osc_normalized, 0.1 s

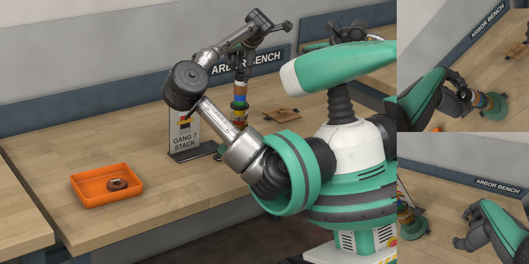R 539 -235 223, 0 49 -87, 100 1 0, 32, tips 15 14 124, 15 79 125, 7 43 74, -10 40 66, -22 39 60. L 548 -3 268, 0 0 -100, -99 15 0, 30, tips 16 -25 124, 23 -69 125, 5 -70 125, -10 -40 58, -22 -40 53. Base. Camera -769 1017 957, 74 -49 -47, -54 -84 2

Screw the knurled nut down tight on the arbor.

[0.000, 0.000, 0.000, 0.000, 0.000, 0.000, 0.32, 0.000, 0.000, 0.000, 0.000, 0.000, 0.000, 0.000, 0.000, 0.000, 0.000, 0.000, 0.000, 0.000, 0.000, 0.000, -0.001, 0.001, 0.006, 0.002, 0.000, -0.293, 0.69, 0.000, 0.000, 0.000, 0.000, 0.000, 0.000, 0.000, 0.000, 0.000, 0.000, 0.000, 0.000, 0.000, 0.000, 0.000, 0.000, 0.000, 0.000]
